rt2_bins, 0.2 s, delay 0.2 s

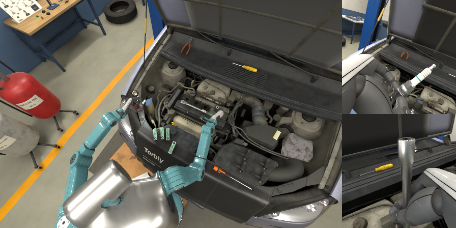R 440 -724 945, 86 -30 -42, -20 -94 28, 0, tips 8 42 124, 17 46 124, 6 45 62. L 535 -234 1168, -20 -86 -46, -96 26 -6, 2, tips 18 -34 106, 19 -57 107, 7 -45 63. Base. Camera -35 -241 2006, 46 -13 -88, -38 -92 -7

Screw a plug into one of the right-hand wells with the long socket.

0 140 132 128 125 135 130 255 128 128 128 128 128 128 128 128 128 128 128 128 128 128 128 255 128 128 128 128 128 128 128 128 128 128 128 128
